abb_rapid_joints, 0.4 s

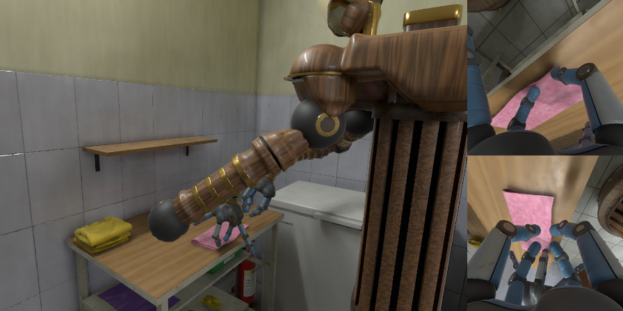R joints 73 74 -117 136 47 -59 -71, 514 -172 103, 32 34 -88, -80 60 -6, 30, tips 0 -25 179, 25 0 179, 0 24 179, -25 0 179. L joints 39 55 -105 120 43 -96 -1, 518 35 36, 17 2 -98, -11 99 0, 36, tips 0 28 179, 144 0 160, 0 -28 179, -146 0 158. Torso joints 383. Base. Camera -132 897 592, 56 -81 -17, -82 -58 3
T_ROB_R: MoveAbsJ [73.2,73.6,-117.3,136.4,46.9,-58.5,-71.2], vmax, fine, tool0;
T_ROB_R: g_MoveTo 29.6;
T_ROB_R: Set_thumb [0.0,-24.7,178.9];
T_ROB_R: Set_index [24.7,-0.1,178.8];
T_ROB_R: Set_middle [0.2,24.5,178.6];
T_ROB_R: Set_ring [-25.0,0.2,178.6];
T_ROB_L: MoveAbsJ [39.2,55.3,-104.8,120.2,42.7,-95.6,-1.4], vmax, fine, tool0;
T_ROB_L: g_MoveTo 35.9;
T_ROB_L: Set_thumb [0.0,27.9,178.5];
T_ROB_L: Set_index [143.7,-0.1,159.7];
T_ROB_L: Set_middle [-0.1,-27.7,178.7];
T_ROB_L: Set_ring [-146.1,0.1,157.5];
Set_torso [383.1];
Set_base [0.0,0.0,0.0];

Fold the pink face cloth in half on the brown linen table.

T_ROB_R: g_MoveTo 30.0;
T_ROB_R: Set_thumb [0.0,-24.8,178.4];
T_ROB_R: Set_index [24.5,-0.1,178.8];
T_ROB_R: Set_middle [0.0,24.2,179.5];
T_ROB_R: Set_ring [-26.0,0.4,179.1];
T_ROB_L: MoveAbsJ [39.6,54.6,-106.2,118.9,41.4,-94.1,-1.8], vmax, fine, tool0;
T_ROB_L: Set_thumb [0.0,28.3,178.6];
T_ROB_L: Set_index [146.7,-0.1,156.8];
T_ROB_L: Set_middle [-0.1,-28.1,178.7];
T_ROB_L: Set_ring [-145.5,0.1,157.9];
